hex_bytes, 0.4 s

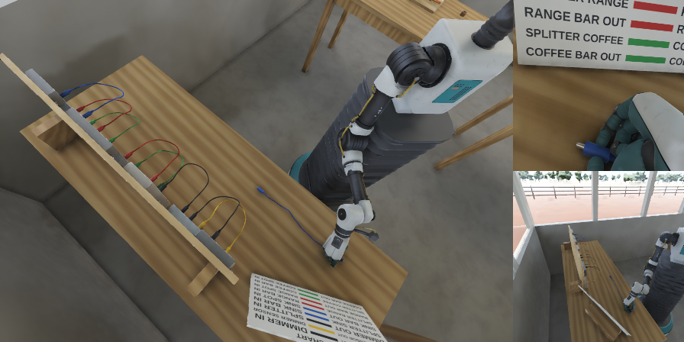R 445 1012 48, 34 90 -29, -64 0 -77, 4, tips 18 31 106, 18 58 108, 7 43 74, -10 40 66, -21 39 59. Base. Camera 1009, 10 92 38, 99 -11 0

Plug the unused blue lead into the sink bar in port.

800800800800800800FFE8178817C58197B37C88008027E28018007D88058007E2800800800
